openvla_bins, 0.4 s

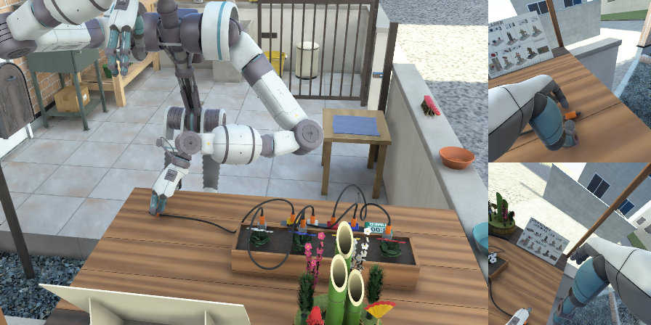R -304 -274 1215, 1 87 49, -19 48 -85, 119, tips 21 -14 152, 30 130 154, 6 130 155. L -296 161 1549, -29 80 53, 19 -49 85, 18, tips 24 -32 133, 25 -85 135, 9 -54 93. Camera 926, -2 -87 -50

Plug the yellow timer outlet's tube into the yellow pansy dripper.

128 128 128 128 128 128 255 128 128 128 128 128 128 128 128 128 128 134 126 127 127 126 38 128 128 128 128 128 128 128 128 128
